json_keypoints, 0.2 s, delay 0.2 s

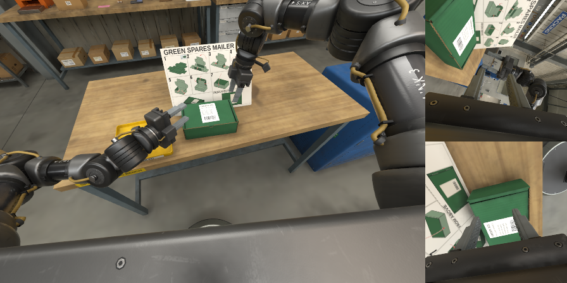R 639 -142 160, -1 18 -98, -100 -9 0, 59. L 489 58 211, 76 -64 -12, 17 2 99, 40. Base. Head -5 55. Camera 122 -7 561, 57 -5 -82, -9 -100 0
{"right": {"points": [640.3, -163.1, 278.1, 678.0, -138.2, 160.1, 599.5, -145.5, 159.9]}, "left": {"points": [397.6, 134.2, 225.8, 494.0, 58.2, 241.2, 483.7, 57.2, 181.6]}, "base": [0.0, 0.0, 0.000], "head": [-0.089, 0.961]}

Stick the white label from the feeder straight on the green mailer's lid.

{"right": {"points": [637.1, -223.4, 298.2, 675.5, -198.8, 180.2, 595.8, -206.1, 179.9]}, "left": {"points": [397.8, 134.8, 225.6, 494.3, 58.8, 240.9, 484.0, 57.8, 181.3]}, "base": [0.2, 0.0, 0.000], "head": [-0.088, 0.960]}
